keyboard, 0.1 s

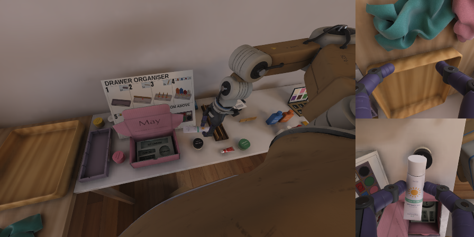R 112 469 310, -22 97 6, 5 7 -100, 21, tips 0 -19 145, 0 19 145. L -538 451 -45, -35 91 20, -93 -31 -21, 59, tips 0 38 146, 0 -37 147. Base. Head -32 52. Camera 612, 0 79 62, 100 0 0

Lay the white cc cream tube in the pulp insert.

R> a25 f6 s2 i3 q1 l1 x15
